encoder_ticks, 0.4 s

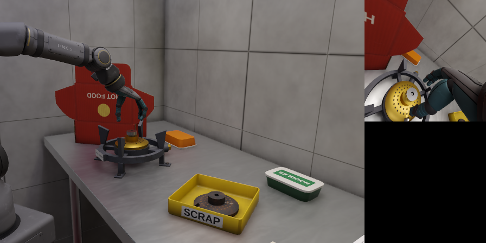R joints 80 -4 63 105 -10 42 31, 483 -129 160, 5 7 -100, 77 -64 -1, 60, tips 11 3 105, 18 75 105, 4 76 105. Torso joints 423. Base. Camera -329 -651 386, 90 37 -24, 39 -92 3
2962,2000,2769,3247,1935,2521,2401,60,11,3,105,18,75,105,4,76,105,423,0,0,2048

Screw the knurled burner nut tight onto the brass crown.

2841,1757,2496,3365,2311,2554,2262,61,13,3,104,17,75,105,3,76,105,423,0,0,2048
